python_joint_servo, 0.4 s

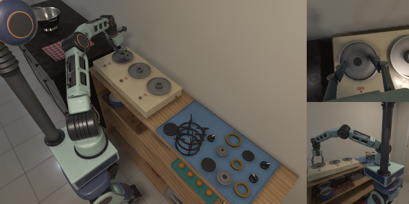R joints -64 61 -38 53 27 59 26, 551 504 114, 28 5 -96, 16 -99 0, 84. Torso joints 405. Base. Camera -72 -527 980, 43 49 -76, 75 -66 1
arm.servo_j([-1.118, 1.070, -0.669, 0.934, 0.471, 1.033, 0.460])
arm.gripper.move(0.084)
torso.move(0.405)
base.move(0.000, 0.000, 0.000)

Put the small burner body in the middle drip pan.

arm.servo_j([-1.118, 1.062, -0.670, 0.933, 0.469, 1.039, 0.460])
arm.gripper.move(0.095)
